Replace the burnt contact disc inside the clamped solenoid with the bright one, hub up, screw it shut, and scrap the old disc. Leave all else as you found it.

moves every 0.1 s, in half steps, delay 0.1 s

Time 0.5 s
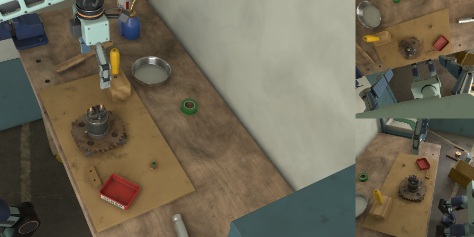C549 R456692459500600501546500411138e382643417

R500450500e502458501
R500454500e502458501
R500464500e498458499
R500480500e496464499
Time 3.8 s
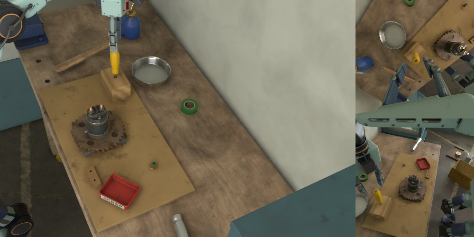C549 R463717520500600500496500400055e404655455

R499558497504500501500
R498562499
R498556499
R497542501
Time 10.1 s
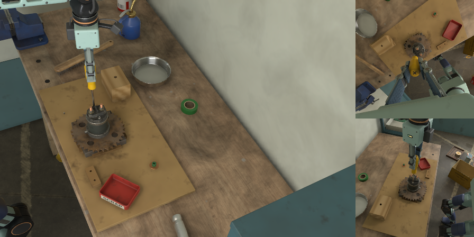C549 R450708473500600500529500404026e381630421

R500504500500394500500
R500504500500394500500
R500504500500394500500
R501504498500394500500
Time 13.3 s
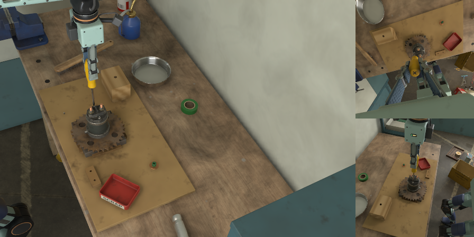C549 R450707473500600500536500407026e381630421

R500498500500612500500
R502500501500610500500
R501500498498610499500
R498500499498610499500
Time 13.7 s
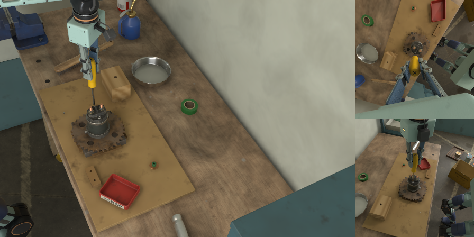C549 R451706473500600500455500411026e380630422

R500500500501610498500
R500500500501612498500
R500498500501612498500
R500500500500604500500
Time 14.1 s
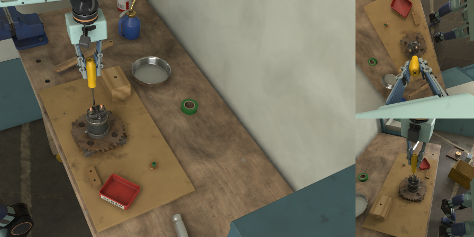C549 R450706473500600500404500473026e379630422

R500500500500564500500
R500500500500524500500
hold
hold
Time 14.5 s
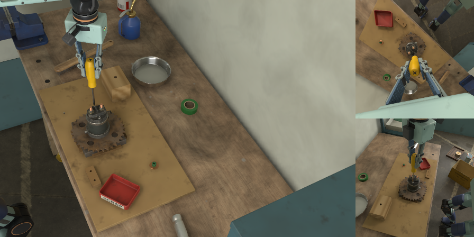C549 R450706473500600500401500513026e379630423

R499502497
R499504497
R498510499
R500514500500494500500
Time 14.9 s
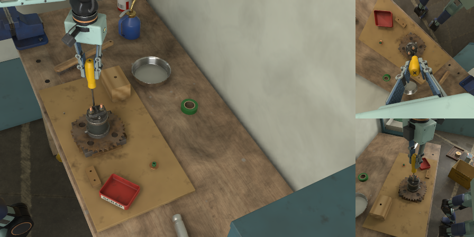C549 R450707472500600500401500512026e379630422

R500512500500458500500
R500506500500418500500
R500506500500398500500
R500506500499394502500
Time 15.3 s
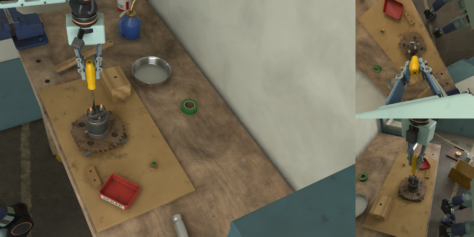C549 R450708472500600501404501472026e379630422

R500506500499394502500
R500506500499394502500
R500506500499394502500
R500506500499394502500
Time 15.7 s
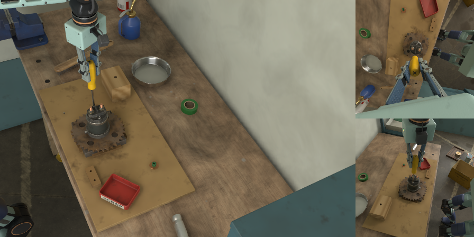C549 R450708473500600500452500412026e380630421

R498506499499394502500
R498506499499394502500e499500504
R498506499499394502500
R498506499499394502500
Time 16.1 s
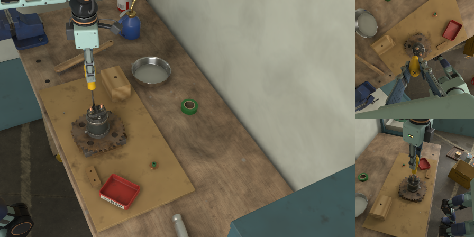C549 R450708473500600500529500404026e380629421

R499506497499394502500
R498506499499394502500
R500506500499394502500
R500506500499394502500
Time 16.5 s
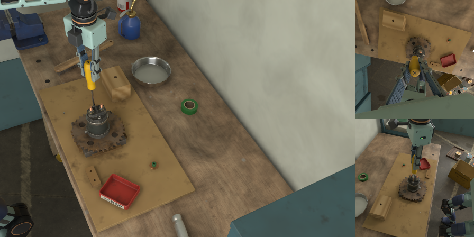C549 R450708473501600500588500453026e380629420

R501506498499394502500
R499506497499392502500
R499506497499394502500
R501506498499394502500
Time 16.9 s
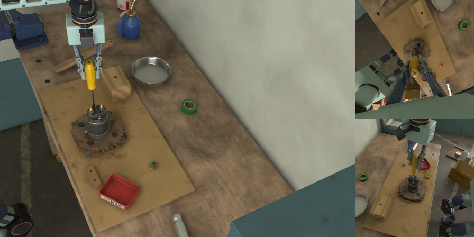C549 R450708472500600501595499531026e381629419

R501506498499394502500
R501506498499392502500
R501506498499394502500
R500504500500404500500
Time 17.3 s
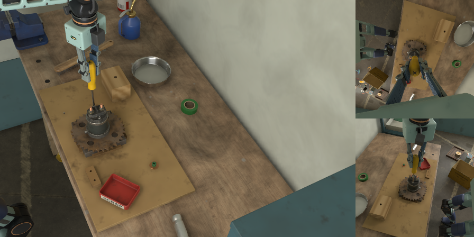C549 R450708472500600501545499589026e382629418

R498496499498454499500
R498488499498512499500
R501488498500564500500
R500494500500594500500
